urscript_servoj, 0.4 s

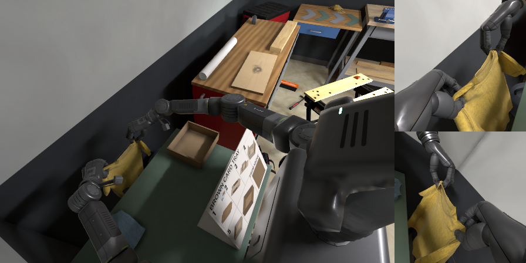R joints 68 33 -75 52 124 -37 -62, 667 -174 980, 25 30 -92, 59 71 39, 0, tips 16 46 122, 22 59 125, 4 54 123, -13 53 122, -27 55 110. L joints 52 5 -31 55 54 -45 -26, 676 5 979, 24 -32 -92, -72 57 -39, 0, tips 15 -47 121, 20 -59 125, 4 -57 124, -12 -54 122, -27 -56 109. Torso joints 394. Base. Camera 139 170 1689, 31 -57 -76, -89 -46 -2
servoj([1.1870, 0.5825, -1.3047, 0.9143, 2.1702, -0.6422, -1.0826]) # right
rq_move(255) # right
set_thumb([0.016, 0.046, 0.122]) # right
set_index([0.022, 0.059, 0.125]) # right
set_middle([0.004, 0.054, 0.123]) # right
set_ring([-0.013, 0.053, 0.122]) # right
set_little([-0.027, 0.055, 0.110]) # right
servoj([0.9000, 0.0879, -0.5341, 0.9521, 0.9506, -0.7828, -0.4485]) # left
rq_move(255) # left
set_thumb([0.015, -0.047, 0.121]) # left
set_index([0.020, -0.059, 0.125]) # left
set_middle([0.004, -0.057, 0.124]) # left
set_ring([-0.012, -0.054, 0.122]) # left
set_little([-0.027, -0.056, 0.109]) # left
set_torso([0.394])
set_base([0.000, 0.000, 0.0000])

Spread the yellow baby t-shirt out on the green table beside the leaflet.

servoj([1.1843, 0.6881, -1.3864, 1.1086, 2.1184, -0.5892, -0.9689]) # right
set_thumb([0.019, 0.065, 0.113]) # right
set_index([0.020, 0.043, 0.119]) # right
set_middle([0.004, 0.051, 0.122]) # right
set_little([-0.027, 0.055, 0.109]) # right
servoj([0.8087, 0.1320, -0.5636, 1.1439, 0.8435, -0.8524, -0.2939]) # left
set_thumb([0.018, -0.064, 0.112]) # left
set_index([0.020, -0.044, 0.119]) # left
set_middle([0.004, -0.053, 0.122]) # left
set_base([0.000, 0.000, 0.0002])
